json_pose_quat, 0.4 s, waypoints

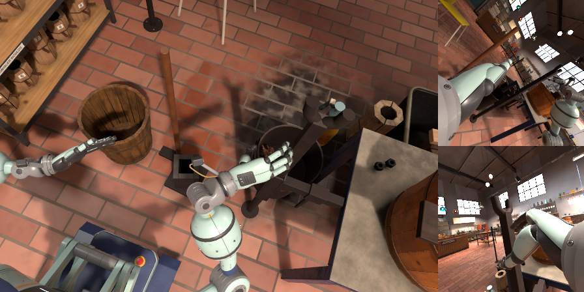R 645 -410 990, 89 -21 -40, 9 -78 61, 81, tips 15 -1 124, 21 95 125, 4 95 125, -12 95 121. L 468 47 800, -10 -100 0, -99 10 3, 28, tips 55 -104 75, 26 -140 101, 5 -154 102, -18 -145 97. Camera 291 -354 1719, 39 8 -92, 36 -93 7
{"right": {"position": [0.645, -0.410, 0.990], "rotation": [0.254, 0.810, 0.209, 0.486], "gripper": 0.081, "thumb": [0.015, -0.001, 0.124], "index": [0.021, 0.095, 0.125], "middle": [0.004, 0.095, 0.125], "ring": [-0.012, 0.095, 0.121]}, "left": {"position": [0.468, 0.047, 0.800], "rotation": [0.532, 0.480, -0.517, 0.469], "gripper": 0.028, "thumb": [0.055, -0.104, 0.075], "index": [0.026, -0.140, 0.101], "middle": [0.005, -0.154, 0.102], "ring": [-0.018, -0.145, 0.097]}}

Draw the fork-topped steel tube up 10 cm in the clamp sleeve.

{"right": {"position": [0.654, -0.365, 0.936], "rotation": [0.386, 0.803, 0.329, 0.312]}, "left": {"gripper": 0.029, "index": [0.027, -0.143, 0.098]}}
